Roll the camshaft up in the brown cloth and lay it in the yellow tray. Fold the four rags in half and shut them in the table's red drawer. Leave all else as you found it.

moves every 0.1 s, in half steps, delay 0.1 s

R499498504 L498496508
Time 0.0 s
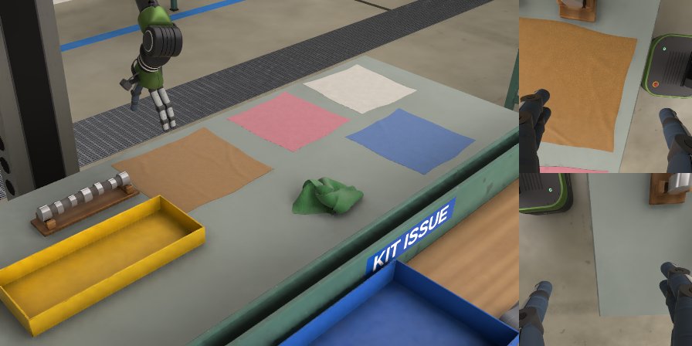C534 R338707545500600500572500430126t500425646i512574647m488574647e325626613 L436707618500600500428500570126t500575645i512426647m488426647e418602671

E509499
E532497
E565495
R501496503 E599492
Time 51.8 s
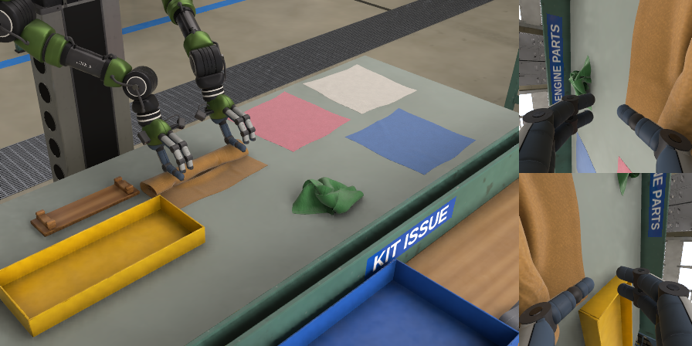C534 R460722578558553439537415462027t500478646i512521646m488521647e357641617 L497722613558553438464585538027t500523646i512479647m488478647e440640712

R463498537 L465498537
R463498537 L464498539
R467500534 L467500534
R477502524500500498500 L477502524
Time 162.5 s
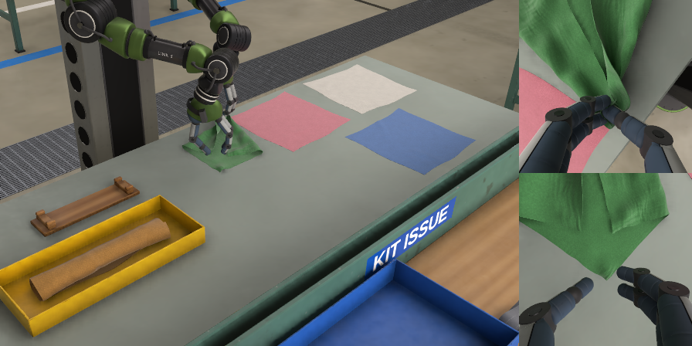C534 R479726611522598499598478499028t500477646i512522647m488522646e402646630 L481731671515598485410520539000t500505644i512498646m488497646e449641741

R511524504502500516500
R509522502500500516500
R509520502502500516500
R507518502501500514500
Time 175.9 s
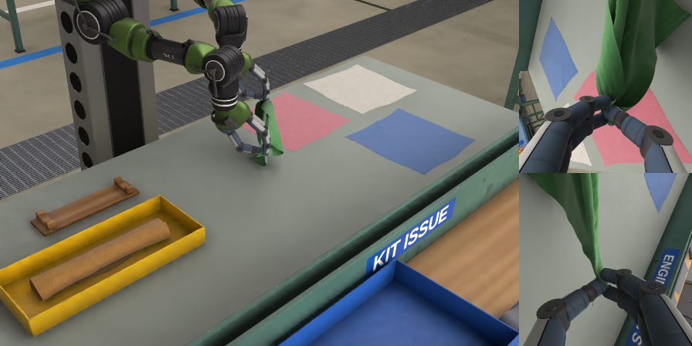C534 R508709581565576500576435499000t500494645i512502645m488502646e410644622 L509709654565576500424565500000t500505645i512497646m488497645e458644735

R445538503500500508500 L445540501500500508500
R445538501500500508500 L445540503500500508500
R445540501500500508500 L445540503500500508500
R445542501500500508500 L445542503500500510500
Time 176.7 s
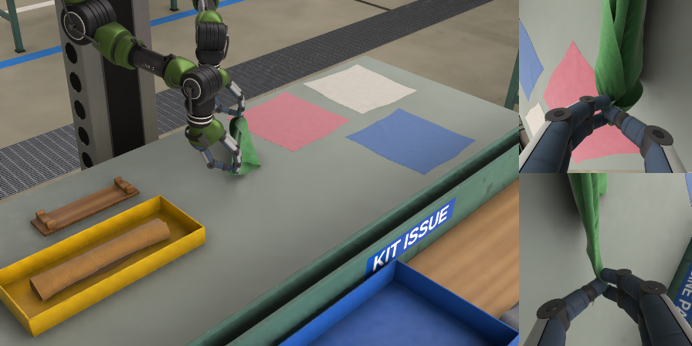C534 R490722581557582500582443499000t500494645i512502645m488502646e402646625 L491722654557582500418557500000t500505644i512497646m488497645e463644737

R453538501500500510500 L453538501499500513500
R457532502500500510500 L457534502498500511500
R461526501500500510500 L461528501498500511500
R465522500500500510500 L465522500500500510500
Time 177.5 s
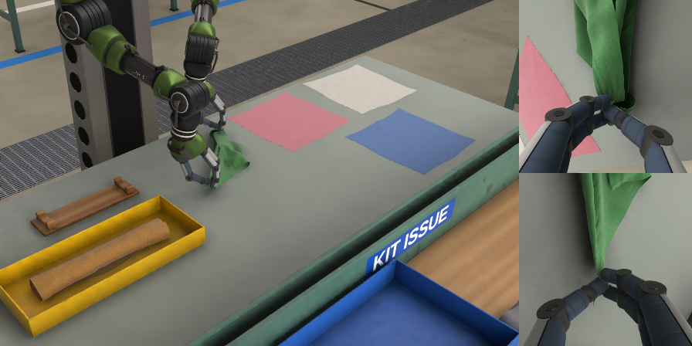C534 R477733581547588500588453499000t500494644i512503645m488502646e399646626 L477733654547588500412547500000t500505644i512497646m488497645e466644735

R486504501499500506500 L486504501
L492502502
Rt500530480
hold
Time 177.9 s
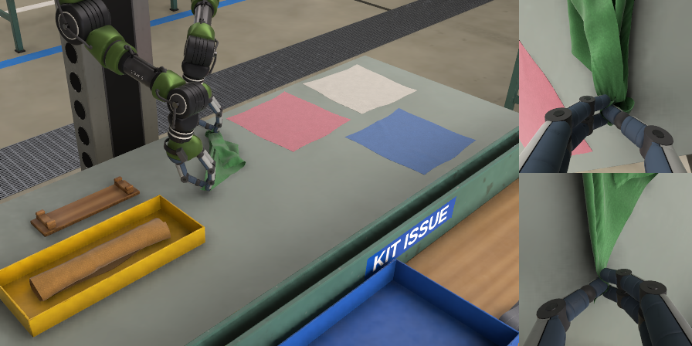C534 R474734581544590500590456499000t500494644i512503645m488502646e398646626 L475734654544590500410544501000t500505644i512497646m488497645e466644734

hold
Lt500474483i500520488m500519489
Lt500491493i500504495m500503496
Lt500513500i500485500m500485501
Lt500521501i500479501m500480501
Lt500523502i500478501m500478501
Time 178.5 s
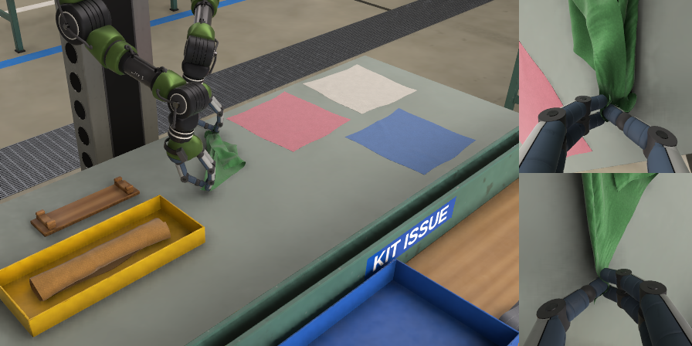C534 R474734581544590500590456499000t500494644i512503645m488502646e398646626 L475734654544590500410544501003t500510643i512490645m488490645e466644734

Lt500513502i500488501m500488501
Lt500504501
hold
Li500501500
Lm500501500
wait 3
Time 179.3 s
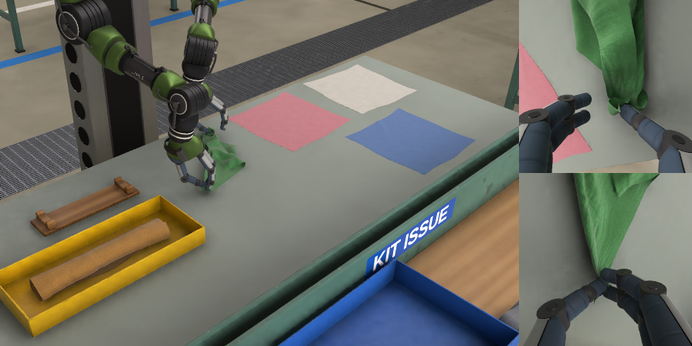C534 R474734581544590500590456499000t500494644i512503645m488502646e399646626 L475734654544590500410544500034t500526646i512475647m488475647e466644734

R498498500
L499494502
L497486505
L498472509
L496458511
L499448513
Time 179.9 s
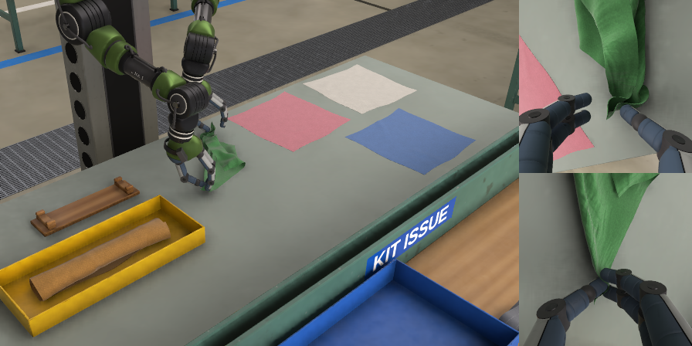C534 R474734581544590500590456499000t500494644i512503645m488502646e398646626 L475731655544590500410544500034t500526646i512475647m488475647e466644735

L499448513
L504454509500506500500
L509462504500518502500
L518468496501530504500
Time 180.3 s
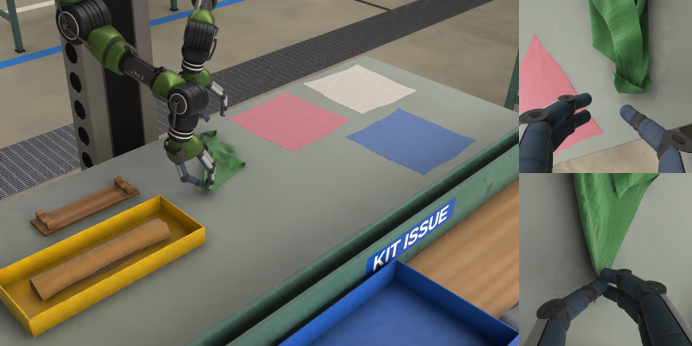C534 R474734581544590500590456499000t500494644i512503645m488502646e398646626 L475724656544590499410544501034t500526646i512475647m488475647e466643740

L524472490503538503500
L535476481503540505500
L541478476501540506500
L544480471501540506500
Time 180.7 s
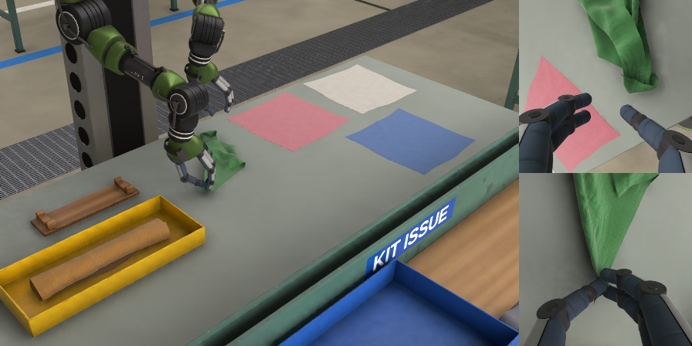C534 R474734581544590500590456499000t500494644i512503645m488502646e399646626 L479719654540591491411541521034t500526646i512475647m488475647e463643740

L546482468501540504500
L545486467501542504500
L542490469503542503500
L538492470503540503500
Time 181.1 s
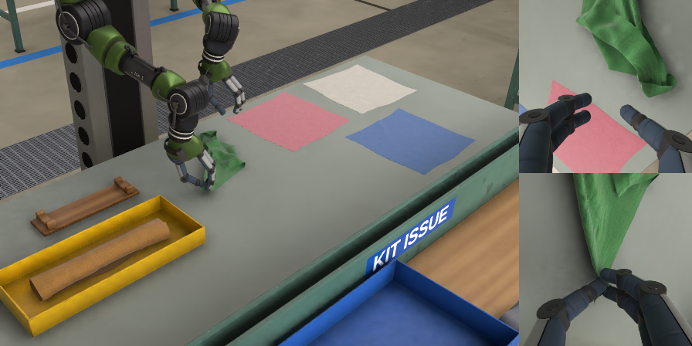C534 R474734581544590500590456499000t500494644i512503645m488502646e399646626 L486716649535592484416539539034t500526646i512475647m488475647e460644734

L530494472505538503500
L527498475505536505500
L525500474505536505500
L525500474505534505500
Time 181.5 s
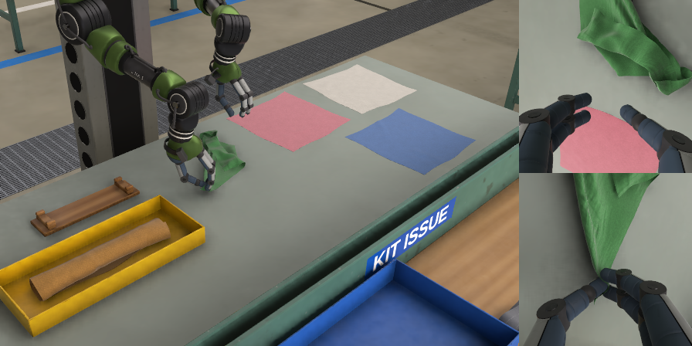C534 R474734581544590500590456499000t500494644i512503645m488502646e398646626 L492716644527594478428535560034t500526646i512475647m488475647e461646727

L522500472507534504500
L520500473507534504500
L518502473507536504500
L516504472505536505500
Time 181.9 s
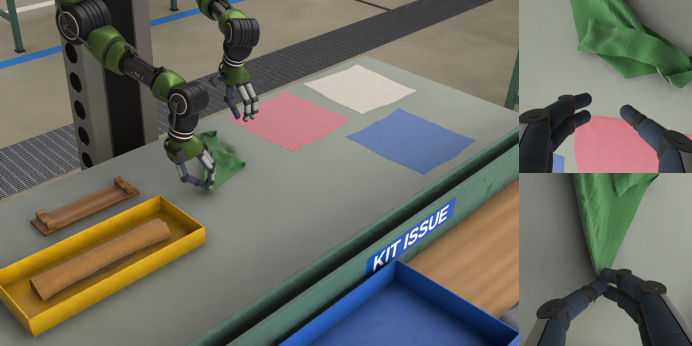C534 R474734581544590500590456499000t500494644i512503645m488502646e398646626 L496716639520595477440531574034t500526646i512475647m488475647e463647719

L513506470505536505500
L511508471507534504500
L510508471507534504500
L507508476505528503500
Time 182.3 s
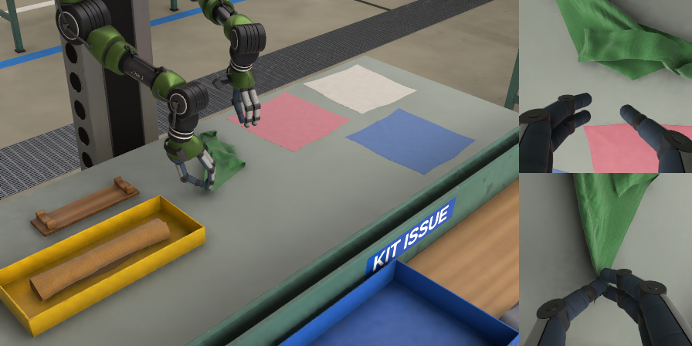C534 R474734581544590500590456499000t500494644i512503645m488502646e398646626 L498717634513597477456526586034t500526646i512475647m488475647e466647712

L503504485502518501500
hold
hold
hold
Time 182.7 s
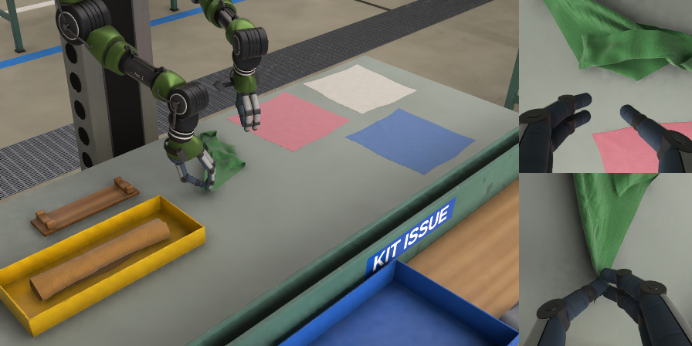C534 R474734581544590500590456499000t500494644i512503645m488502646e398646627 L499718631509597478464524590034t500526646i512475647m488475647e468647707

L500498502500500500500
hold
R501490504499502496500 L501496504497496503500t500508500i500492500m500492500
R502474510498502492500 L501490506491486506500t500513500i500487500m500487500
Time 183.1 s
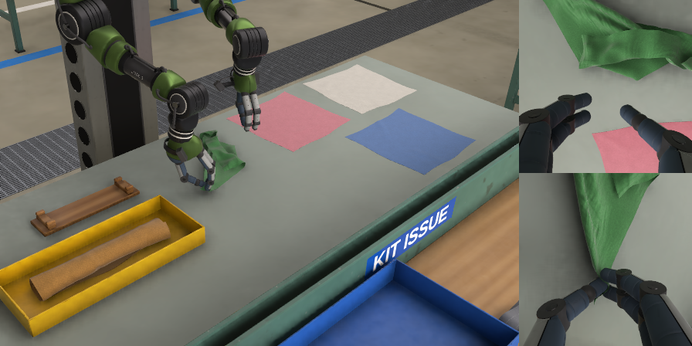C534 R474734581544590500590456499000t500494644i512503645m488502646e398646627 L499718631509597478465524590034t500526646i512475647m488475647e468647707

R503458514499500488500 L502484510484478510500
R504446518499500488500 L503482512482472512500
R506440517499500486500 L503482512480472513500
R508438517499500486500 L502482510481470515500
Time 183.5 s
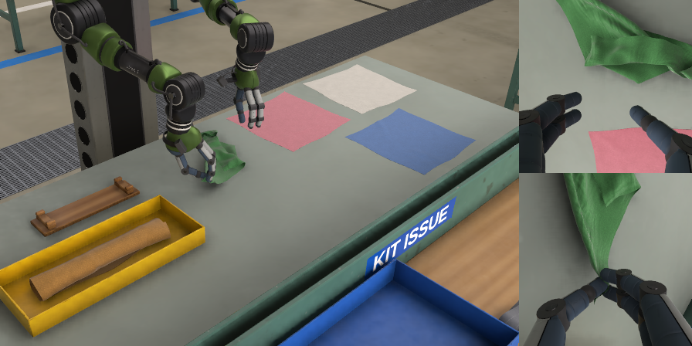C534 R475729582549587499587451499000t500494644i512503645m488502646e394647629 L500716632507596472455528585058t500538646i512463647m488463647e466647710

R508436517500500484500 L502482510479472515500
R510432516500500484500 L502482508479470513500
R508428517500500484500 L500482508480472513500
R510422518500500482500 L498482507480470513500
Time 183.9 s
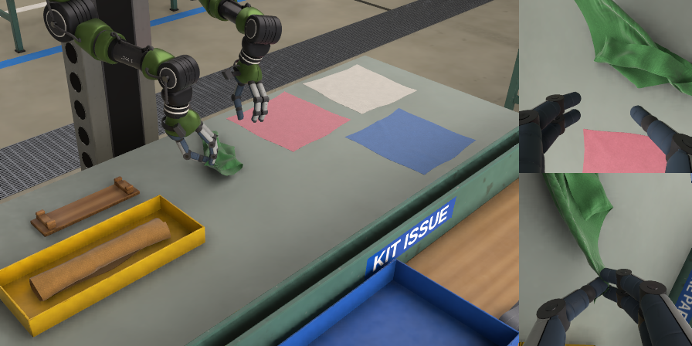C534 R477717585557582499582443499000t500494644i512503645m488502646e389647633 L500713633505592461437533570060t500539646i512463647m488462647e464647715

R510420518500500482500 L498482507480470513500
R510416518500500482500 L498484507480470513500
R510416518502500481500 L498486507477474516500
R510414516501500479500 L498486507474478521500
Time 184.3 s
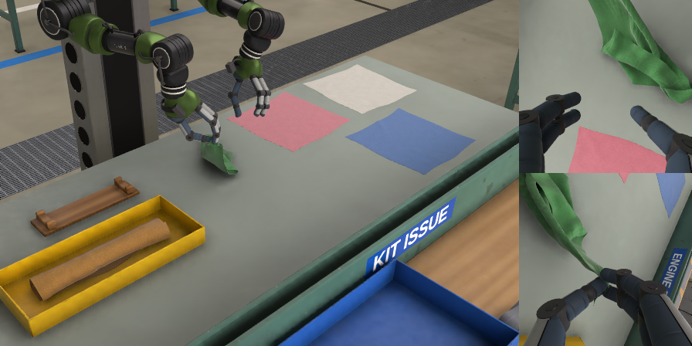C534 R479703588565576499576435499000t500494644i512502645m488502646e384647636 L500710634505588452424535555060t500539646i512462647m488462647e460646720

R508416515502500481500 L496486507471482523500
R505418513500500482500 L495486505467486524500
R504420509500500482500 L493488506467486524500
R502422508500500484500 L493488504467486524500
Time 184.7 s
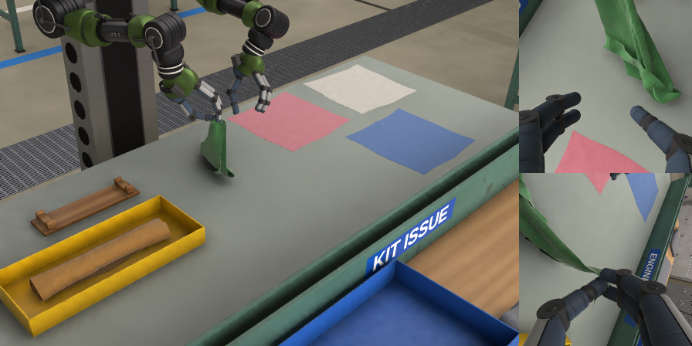C534 R480689590572569499569428499000t500494644i512502645m488502646e381647638 L499708635500579438415532541060t500539646i512462647m488462647e455646723

R503422503500500484500 L491488504467486524500
R502422501498498484500 L491488504467486524500
R502424501498498484500 L490488502467484524500
R502426501501500485500 L488488503467484524500
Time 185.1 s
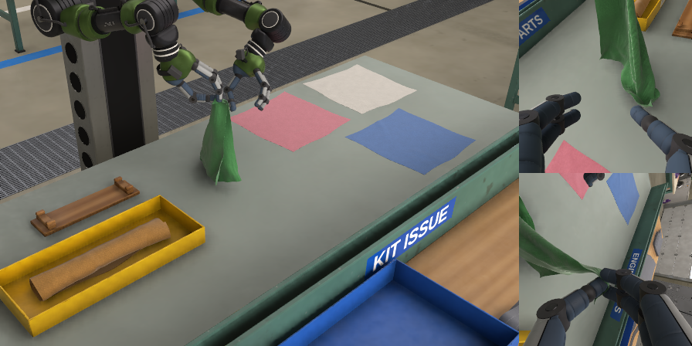C534 R481676591578562499562422499000t500494644i512502645m488502646e379646639 L498706635495565424408526528060t500539646i512462647m488462647e451645724

R504428501501500485500 L486490501467486524500
R504428501501500485500 L486490501467486524500
R504428499499500486500 L485490499467486524500
R503428497501500485500 L485492499467486526500
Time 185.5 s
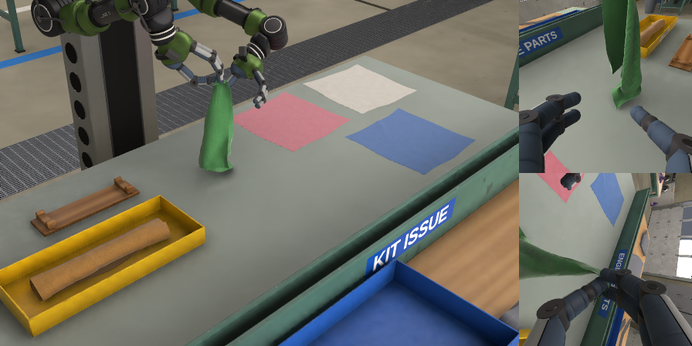C534 R482664591583556499556417499000t500494644i512502645m488502646e380646640 L496704635494549413403516516060t500539646i512462647m488462647e448645723

R503428497501500485500 L484492500467486524500
R505430497500500484500 L483492498467486524500
R503442497 L485494499472486521500
R502464500500500492500 L490496500
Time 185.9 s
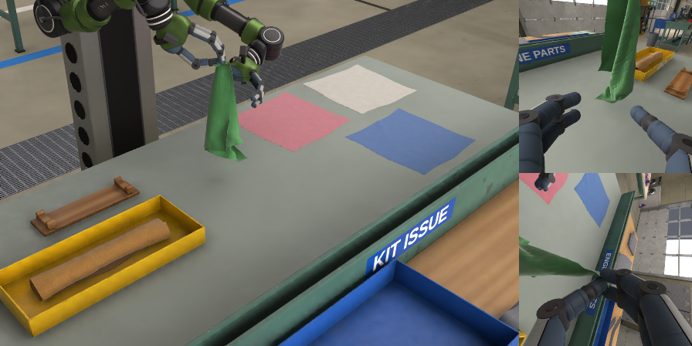C534 R483653590587549499549413499000t500494644i512502645m488502646e381647639 L494702634495531405400504506060t500539646i512462647m488462647e446644722

L494498501491496506500
hold
R498498500
hold
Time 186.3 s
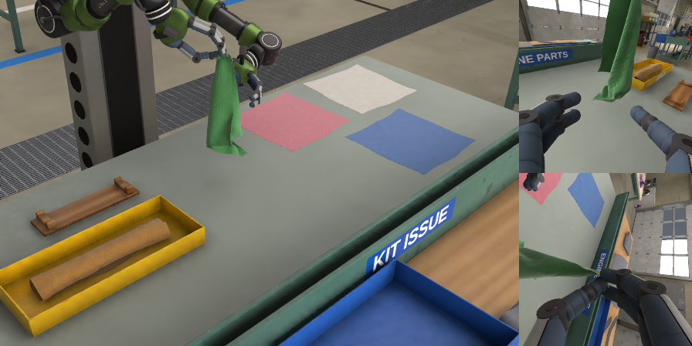C534 R483650590588547499547412499000t500494644i512502645m488502646e382647638 L493702634497526403400500503060t500539646i512462647m488462647e446644722

hold
hold
hold
hold
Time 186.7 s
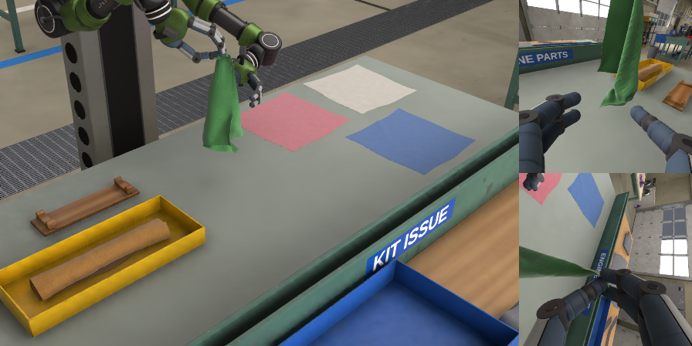C534 R483650590588547499547412499000t500494644i512502645m488502646e382647638 L493702634497526403400500503060t500539646i512462647m488462647e446644722

hold
hold
hold
hold
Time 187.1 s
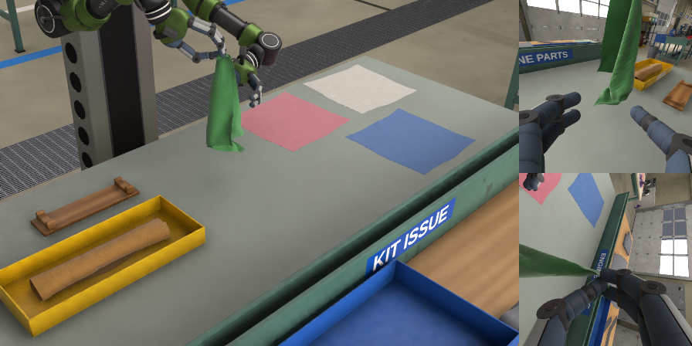C534 R483650590588547499547412499000t500494644i512502645m488502646e382647638 L493702634497526403400500503060t500539646i512462647m488462647e446644722

hold
hold
hold
hold
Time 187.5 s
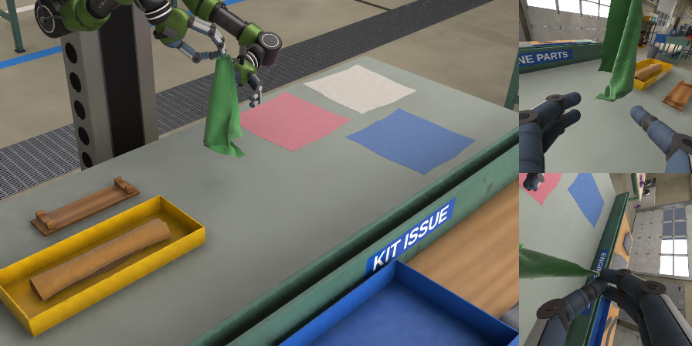C534 R483650590588547499547412499000t500494644i512502645m488502646e382647638 L493702634497526403400500503060t500539646i512462647m488462647e446644722

hold
hold
hold
L498498500
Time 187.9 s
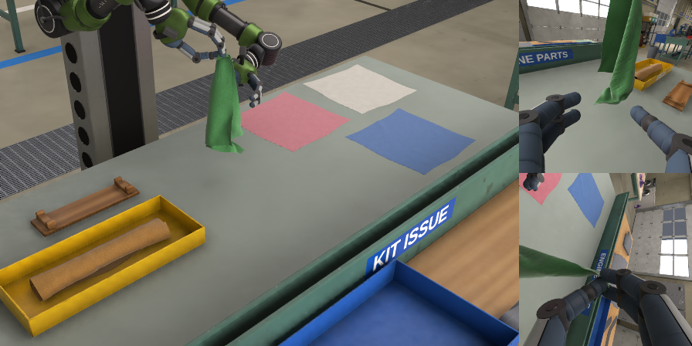C534 R483650590588547499547412499000t500494644i512502645m488502646e382647638 L493702634497526403400500503060t500539646i512462647m488462647e446644722

hold
hold
hold
hold
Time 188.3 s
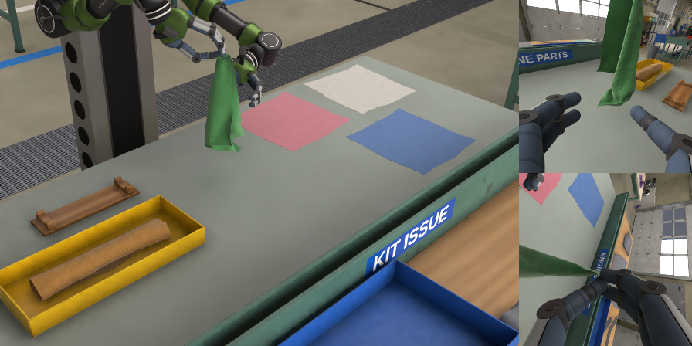C534 R483650590588547499547412499000t500494644i512502645m488502646e382647638 L493701634497526403400500503060t500539646i512462647m488462647e446644722

hold
hold
hold
hold
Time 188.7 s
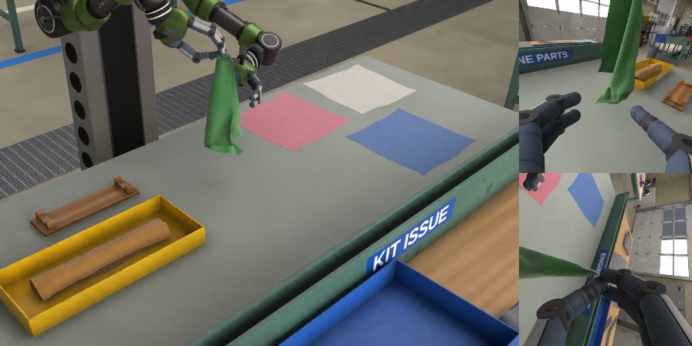C534 R483650590588547499547412499000t500494644i512502645m488502646e382647638 L493701634497526403400500503060t500539646i512462647m488462647e446644722

L498500500
hold
hold
hold
hold
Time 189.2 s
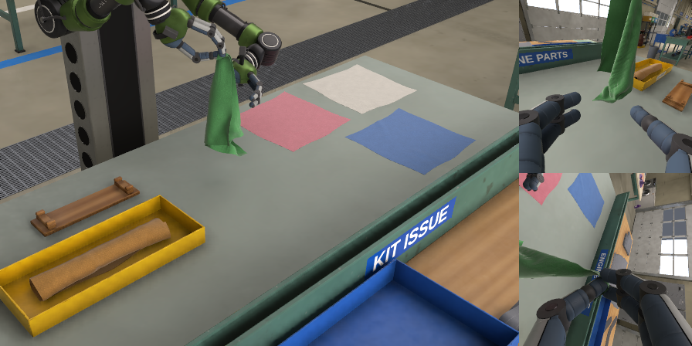C534 R483650590588547499547412499000t500494644i512502645m488502646e382647638 L493702634497526403400500503060t500539646i512462647m488462647e446644722

hold
hold
hold
hold
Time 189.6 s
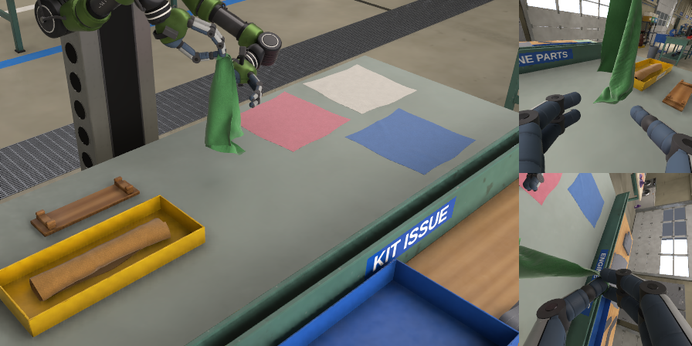C534 R483650590588547499547412499000t500494644i512502645m488502646e382647638 L493702634497526403400500503060t500539646i512462647m488462647e446644722

hold
hold
hold
hold
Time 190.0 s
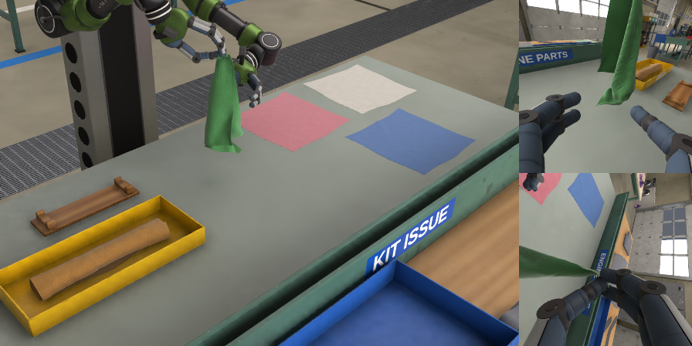C534 R483650590588547499547412499000t500494644i512502645m488502646e382647638 L493702634497526403400500503060t500539646i512462647m488462647e446644722

hold
L510496483502506500500t500495500i500505500m500505500
L524494463502512500500i500503500m500503500
L533492449504516499500t500491498i500507499m500507499
L536494444504518499500t500497500i500503500m500503500
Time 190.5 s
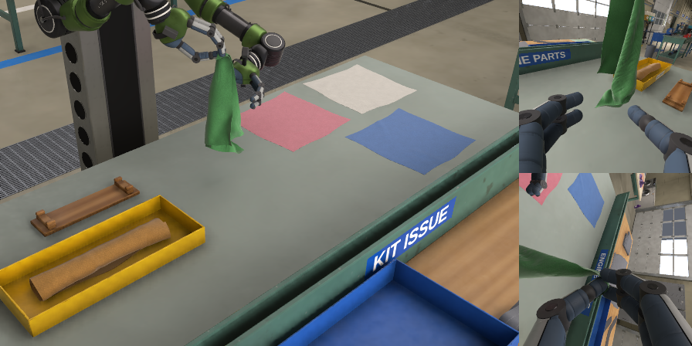C534 R483650590588547499547412499000t500494644i512502645m488502646e382647638 L495701630493526404400500507053t500535646i512465647m488465647e449645721

L530494445504518499500t500495500i500505500m500505500
L527494448502518500500t500496501i500504501m500504501
L521494452502518500500t500498500i500502500m500502500
L518494455504518499500t500485496i500512498m500512498
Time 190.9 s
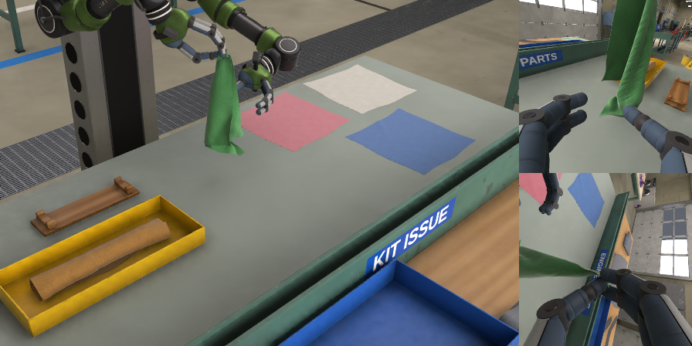C534 R484650590588547499547412499000t500494644i512502645m488502646e382647638 L500700621483528405402500517041t500529645i512471647m488471647e461647715

L514494456504518499500t500499500i500502500m500502500
L513496458504518499500
L509496459504518499500
L507496459504518499500
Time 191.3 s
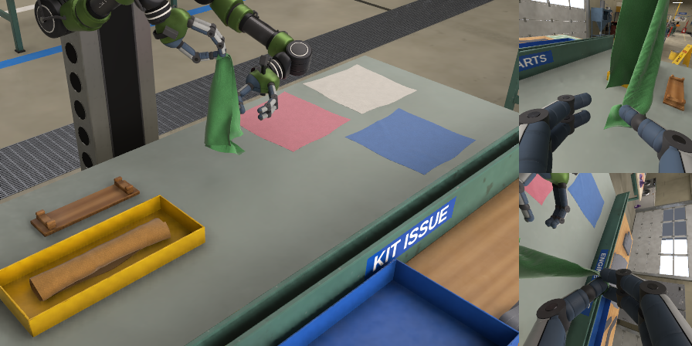C534 R483650590588547499547412499000t500494644i512502645m488502646e382647638 L502700614474530408404500527035t500526645i512474646m488474647e470647709

L503496460506518499500
L499496461506518499500
L496496464505518497500
L494496466503518497500
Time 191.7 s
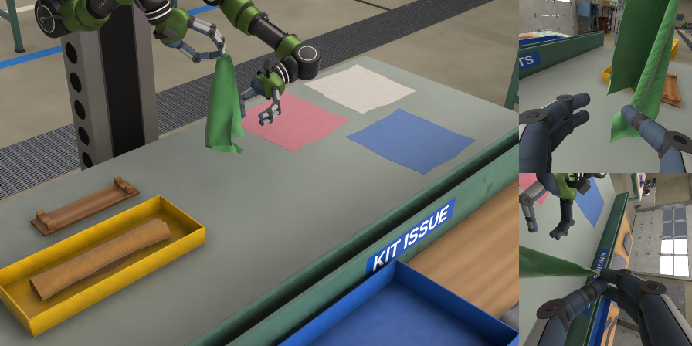C534 R483650590588547499547412499000t500494644i512502645m488502646e382647638 L503700608466532412407500536037t500528645i512473647m488473647e478646702

L494498477
hold
hold
L498498500500502500500
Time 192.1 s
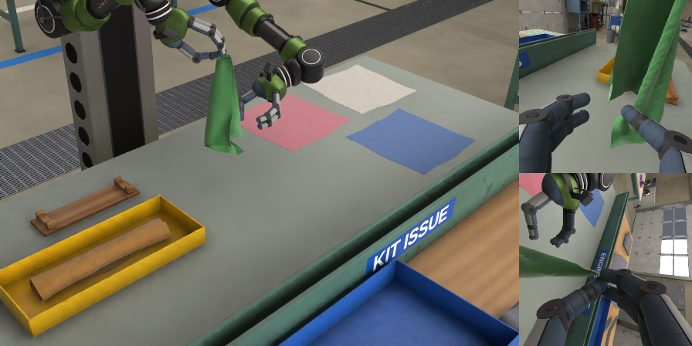C534 R483650590588547499547412499000t500494644i512502645m488502646e382647638 L502700603459534415410500543037t500528645i512473647m488473647e483644696

hold
hold
hold
hold
hold
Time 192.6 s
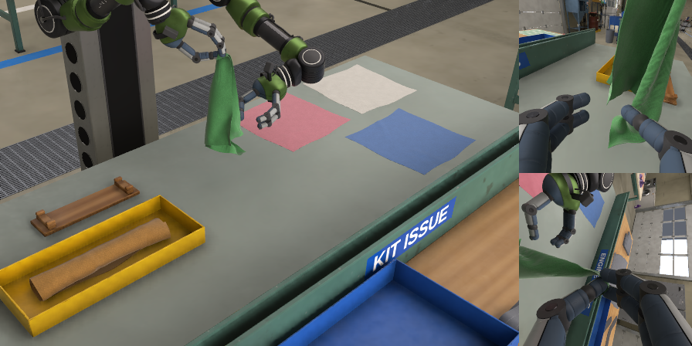C534 R483650590588547499547412499000t500494644i512502645m488502646e382647638 L502699603459534416410500544037t500528645i512473647m488473647e483644696

hold
hold
hold
hold
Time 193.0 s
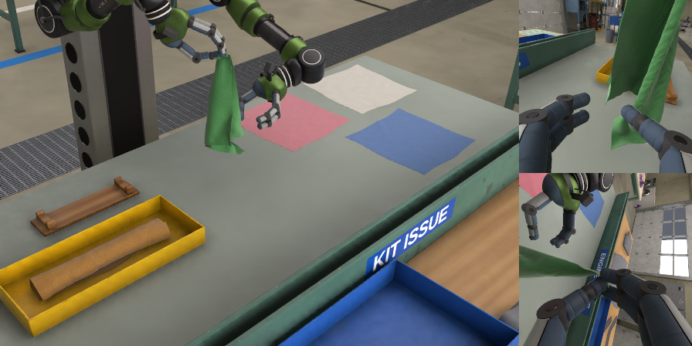C534 R483650590588547499547412499000t500494644i512502645m488502646e382647638 L502699603459534416410500544037t500528645i512473647m488473647e483644696

hold
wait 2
L493502487500504500500t500499500i500501500m500501500
L488504474500510500500t500494499i500505499m500505499
L483506465500516500500t500498500i500503500m500503500
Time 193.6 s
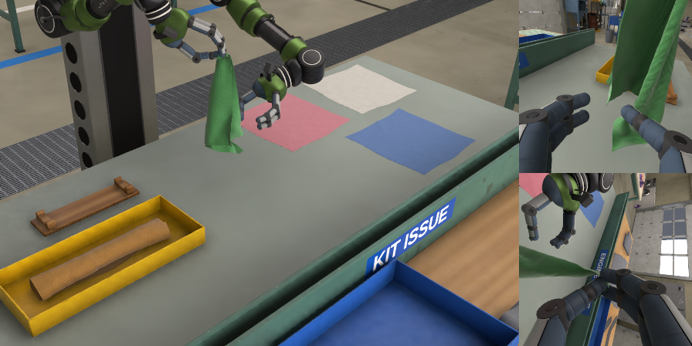C534 R483650590588547499547412499000t500494644i512502645m488502646e382647638 L502700602458534416411500545037t500527645i512474647m488474647e483644696

L481506463500518500500t500492498i500506499m500506499
L476506469500514500500t500501500i500500501m500500501
L475504473500510500500i500499500m500499500
L474502477500508500500
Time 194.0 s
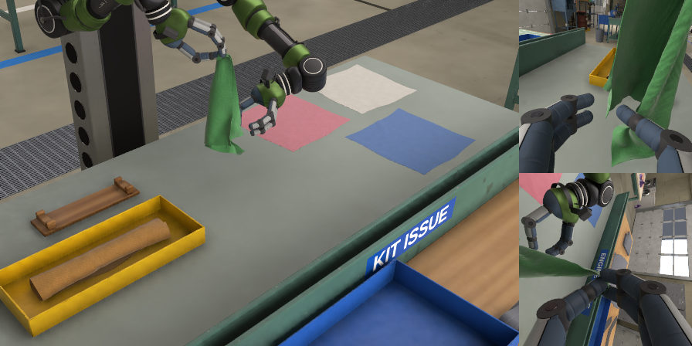C534 R484650590588547499547412499000t500494644i512502645m488502646e382647638 L498701596451534420415500553028t500523644i512478647m488478647e488641688

L474502477500506500500i500499500m500499500
L475500479500506500500
L475500481500506500500
L483500488
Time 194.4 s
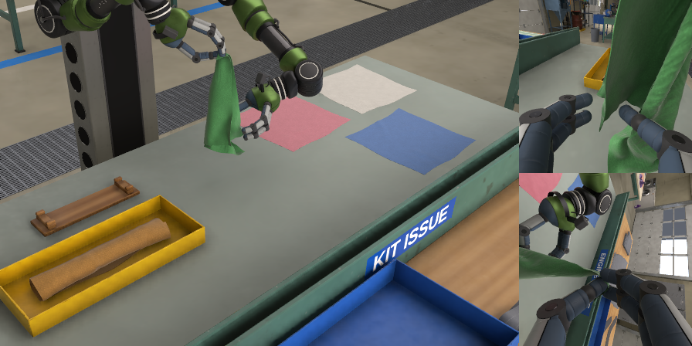C534 R483650590588547499547412499000t500494644i512502645m488502646e382647638 L494702593448534422417500556032t500525645i512476646m488476647e489640684

hold
hold
hold
hold
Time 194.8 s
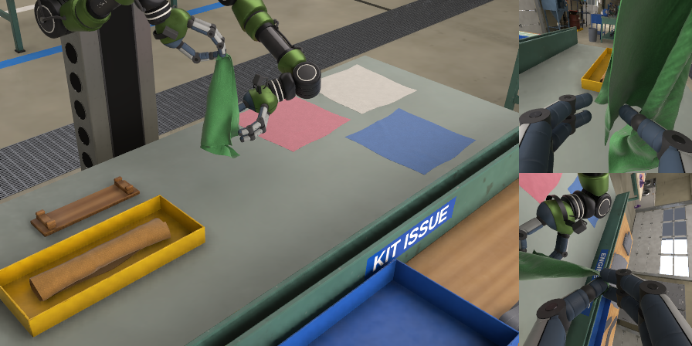C534 R483650590588547499547412499000t500494644i512502645m488502646e382647638 L492702591446534423418500557032t500525645i512476647m488476647e490639682

hold
hold
hold
Lt500499500i500502500m500502500
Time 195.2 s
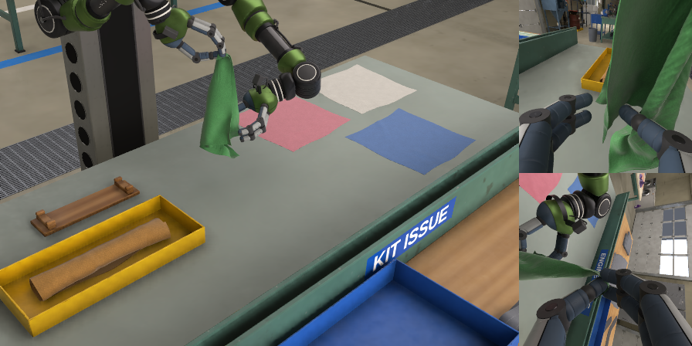C534 R483650590588547499547412499000t500494644i512502645m488502646e382647638 L492702591446534423418500557032t500525645i512476647m488476647e490639682

Lt500496500i500505500m500505500
hold
Lt500496501i500505500m500505500
Lt500496501i500505500m500505500
